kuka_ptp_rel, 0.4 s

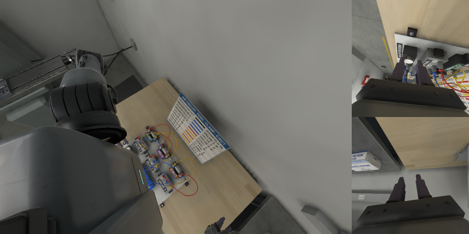R joints -49 22 -5 130 7 -38 4, 299 -276 216, 68 1 -73, -18 97 -16, 31. L joints -11 69 -110 93 38 14 9, -95 318 82, 16 -59 -79, 96 27 0, 31. Torso joints 737. Base. Head 68 69. Camera 181 52 964, 14 34 -93, 93 -37 0

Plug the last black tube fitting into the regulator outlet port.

R: PTP_REL {A1 0.00, A2 0.05, A3 0.06, A4 0.01, A5 -0.05, A6 -0.01, A7 0.07}
L: PTP_REL {A1 -1.22, A2 5.72, A3 -0.81, A4 3.57, A5 1.54, A6 2.87, A7 -0.93}
